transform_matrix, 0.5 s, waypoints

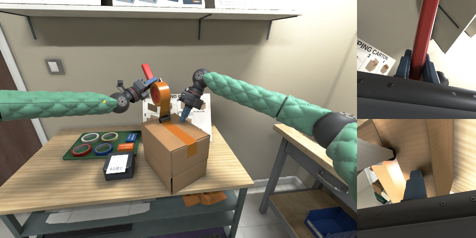R 849 -4 233, -29 42 -86, 48 -71 -51, 0. L 951 137 388, 75 -61 27, -57 -38 72, 22. Base. Camera 156 4 572, 90 1 -44, 2 -100 0
right matrix: 0.827 0.484 -0.285 0.849 0.562 -0.714 0.419 -0.004 -0.001 -0.507 -0.862 0.233; gripper: 0.000
left matrix: 0.338 -0.575 0.745 0.951 0.692 -0.385 -0.610 0.137 0.638 0.722 0.268 0.388; gripper: 0.022
base: 0.000 0.000 0.000

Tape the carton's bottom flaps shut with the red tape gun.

right matrix: 0.827 0.484 -0.286 0.848 0.562 -0.718 0.411 -0.005 -0.007 -0.501 -0.866 0.227
left matrix: 0.404 -0.484 0.777 1.005 0.739 -0.328 -0.589 0.175 0.540 0.811 0.225 0.363; gripper: 0.000
